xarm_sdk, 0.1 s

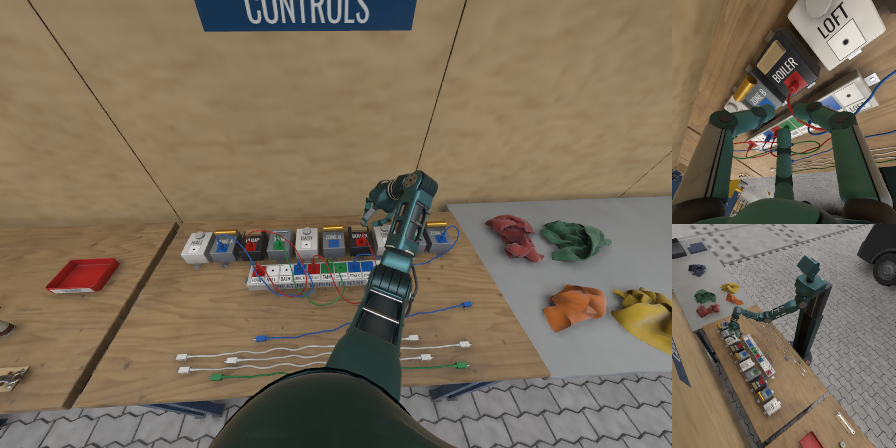R 629 -211 182, 14 32 -94, -98 -12 -18, 27, tips 0 -21 153, 19 11 153, -20 11 153. Base. Camera 110 -13 722, 69 -11 -72, -16 -99 0
arm.set_servo_cartesian([628.9, -210.8, 182.3, -168.9, 17.1, -79.9])
arm.set_gripper_position(157)
arm.move_thumb(0.0, -21.2, 152.7)
arm.move_index(18.9, 10.9, 152.7)
arm.move_middle(-19.9, 11.5, 152.7)
base.move(0.0, 0.0, 0.0)

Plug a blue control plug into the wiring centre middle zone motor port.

arm.set_servo_cartesian([629.2, -210.8, 181.7, -168.9, 17.2, -79.9])
arm.set_gripper_position(155)
arm.move_thumb(0.0, -21.7, 152.3)
arm.move_index(19.2, 11.2, 152.9)
arm.move_middle(-19.4, 10.9, 152.7)
base.move(0.1, 0.0, 0.0)
